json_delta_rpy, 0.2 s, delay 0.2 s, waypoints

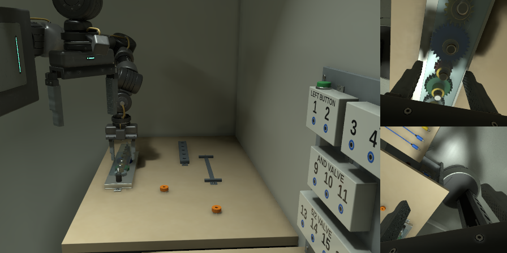R 419 -223 356, 0 0 -100, -59 -80 0, 110. L 339 348 56, 0 0 -100, 99 12 0, 63. Base. Camera 654 -881 517, -5 96 -27, 100 6 0

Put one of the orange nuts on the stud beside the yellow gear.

{"right": {"position": {"x": 0.1, "y": 0.4, "z": -0.4}, "rotation": {"roll": 0.0, "pitch": 0.0, "yaw": 0.1}}, "left": {"position": {"x": 0.7, "y": -0.3, "z": 11.9}, "rotation": {"roll": 0.1, "pitch": 0.1, "yaw": 0.2}}, "base": {"forward": 0.0, "left": 0.0, "turn_left": 0.1}}
